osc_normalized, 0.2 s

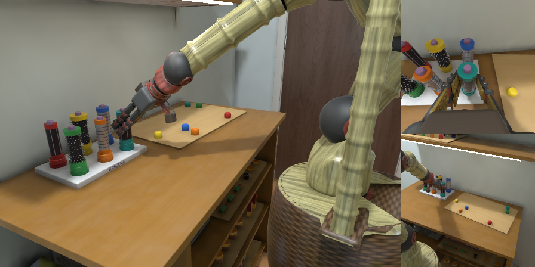R 600 250 97, 74 9 -66, 13 -99 0, 38. Camera -102 790 390, 57 -74 -36, -80 -60 -1

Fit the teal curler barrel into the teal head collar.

[0.000, 0.000, 0.000, 0.000, 0.000, 0.000, 0.18]
